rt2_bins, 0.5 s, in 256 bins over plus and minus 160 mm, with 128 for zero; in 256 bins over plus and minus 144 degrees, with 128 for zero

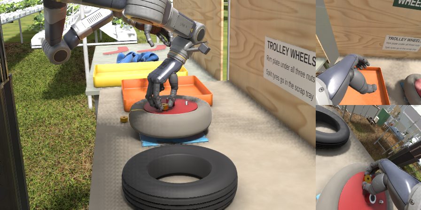R 419 -118 110, 0 0 -100, -91 -42 0, 20, tips 17 30 124, 24 64 125, 5 67 124, -10 42 56, -22 42 51. L 463 295 239, 23 -64 -73, -96 -28 -6, 63, tips 15 -8 124, 21 -86 125, 4 -86 125, -12 -87 122, -28 -89 109. Base. Camera 285 -1257 457, 9 95 -29, 99 -11 -3

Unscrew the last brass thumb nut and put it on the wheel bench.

0 128 128 128 128 128 129 157 127 120 128 128 135 128 129 132 129 128 126 133 128 127 132 128 128 128 128 128 128 85 128 128 128 128 128 128 128 128 128 128 128 128 128 128 128 128 128 128
